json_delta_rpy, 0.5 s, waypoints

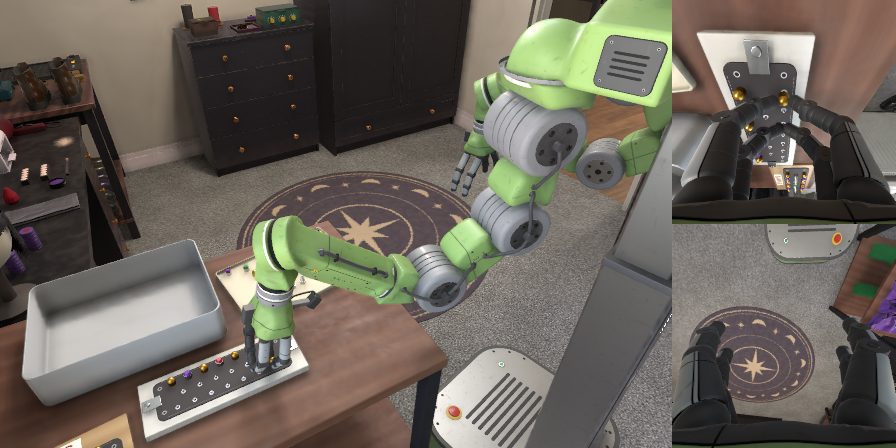R 362 -141 61, 0 0 -100, 0 100 0, 126, tips 18 -74 147, 18 74 147, -18 74 147, -18 -74 147. L 265 636 47, 6 25 -97, -97 24 0, 9, tips 19 11 146, 18 -13 146, -18 -6 146, -18 6 146. Base. Camera -209 836 705, 63 -51 -59, -65 -76 -4

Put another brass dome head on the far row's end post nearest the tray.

{"right": {"position": {"x": -0.1, "y": 0.0, "z": 0.0}}, "left": {"position": {"x": 0.8, "y": -1.0, "z": -7.1}, "rotation": {"roll": 0.0, "pitch": -0.1, "yaw": 0.0}, "grip": 0.00, "thumb": {"thumb_x": 0.0, "thumb_y": -5.0, "thumb_z": -1.9}, "index": {"index_x": 0.0, "index_y": 7.9, "index_z": -2.9}, "middle": {"middle_x": 0.0, "middle_y": 7.6, "middle_z": -3.2}, "ring": {"ring_x": 0.0, "ring_y": -7.7, "ring_z": -3.1}}, "base": {"forward": 0.0, "left": -0.1, "turn_left": 0.0}}
